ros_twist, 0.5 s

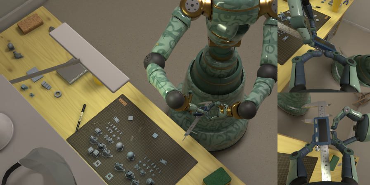R 462 -143 146, -12 56 -82, 24 82 52, 24, tips 0 -20 95, 0 16 97. L 446 -116 139, -26 -81 -53, -96 27 5, 2, tips 0 6 84, 0 -7 84. Camera 1278 -300 1629, -52 -5 -85, -3 100 -4

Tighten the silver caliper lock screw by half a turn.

right_twist: {linear: {x: 0.000, y: 0.000, z: 0.000}, angular: {x: 0.00, y: 0.00, z: 0.00}}
right_gripper: {position: 0.010}
right_thumb: {thumb_x: 0.000, thumb_y: 0.000, thumb_z: 0.000}
right_index: {index_x: 0.000, index_y: 0.000, index_z: 0.000}
left_twist: {linear: {x: 0.001, y: 0.000, z: 0.000}, angular: {x: -0.10, y: -0.31, z: -0.21}}
left_gripper: {position: 0.000}
left_thumb: {thumb_x: 0.000, thumb_y: 0.000, thumb_z: 0.000}
left_index: {index_x: 0.000, index_y: 0.000, index_z: 0.000}
